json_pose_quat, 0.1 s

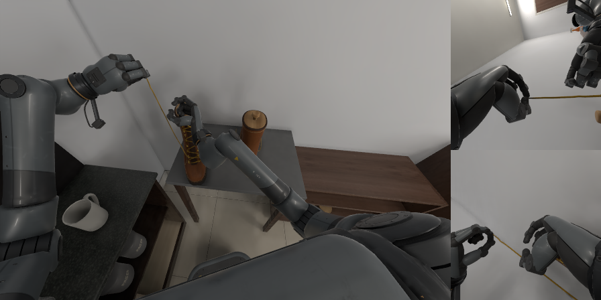R 594 41 337, 50 84 20, 81 -54 23, 3, tips 17 33 107, 25 61 109, 6 44 75, -13 40 66. L 626 83 439, 66 -72 -20, 49 63 -60, 0, tips 17 -38 108, 24 -50 109, 6 -44 69, -13 -41 61. Base. Camera 125 -21 629, 62 -17 -76, -27 -96 0
{"right": {"position": [0.594, 0.041, 0.337], "rotation": [0.301, -0.509, -0.374, -0.715], "gripper": 0.003, "thumb": [0.017, 0.033, 0.107], "index": [0.025, 0.061, 0.109], "middle": [0.006, 0.044, 0.075], "ring": [-0.013, 0.040, 0.066]}, "left": {"position": [0.626, 0.083, 0.439], "rotation": [0.465, 0.063, 0.772, -0.428], "gripper": 0.000, "thumb": [0.017, -0.038, 0.108], "index": [0.024, -0.050, 0.109], "middle": [0.006, -0.044, 0.069], "ring": [-0.013, -0.041, 0.061]}, "base": [0.000, 0.000, 0.000]}

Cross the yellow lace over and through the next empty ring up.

{"right": {"position": [0.596, 0.045, 0.338], "rotation": [0.300, -0.510, -0.373, -0.715], "ring": [-0.013, 0.040, 0.067]}, "left": {"thumb": [0.018, -0.041, 0.106], "index": [0.024, -0.047, 0.107], "ring": [-0.013, -0.041, 0.060]}}
